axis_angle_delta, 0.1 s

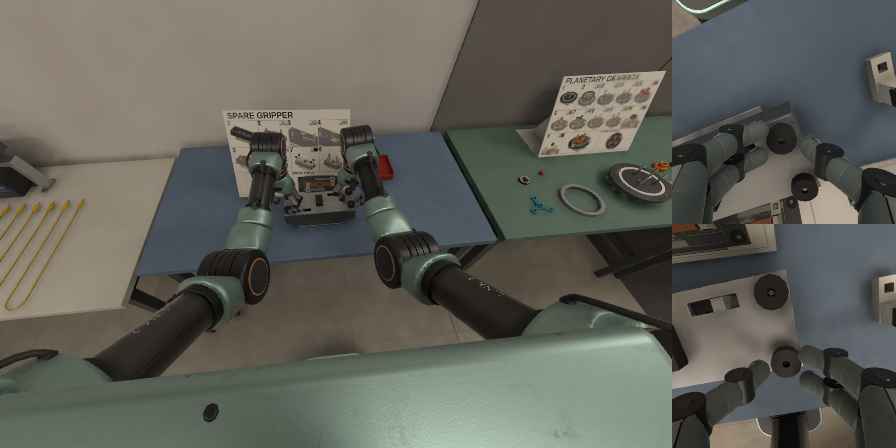R 613 -105 906, 0 0 -100, -14 -99 0, 23, tips 0 -20 145, 12 19 146, -12 20 146. L 612 106 906, 0 0 -100, 42 91 0, 25, tips 0 21 146, 12 -21 146, -12 -20 146. Base. Camera 125 -7 1530, 54 -5 -84, -10 -100 0

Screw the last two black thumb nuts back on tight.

right position: -0.1 -0.1 0.0; rotation: 0.00 0.00 1.00 28.0; gripper: 2.6; thumb: 0.0 -0.2 0.1; index: 0.0 0.2 0.1; middle: 0.0 0.2 0.0
left position: -0.1 0.0 0.0; rotation: 0.00 0.00 1.00 28.0; gripper: 2.6; thumb: 0.0 0.1 0.0; index: 0.0 -0.1 0.0; middle: 0.0 -0.1 0.0
base: 0.0 0.0 0.0
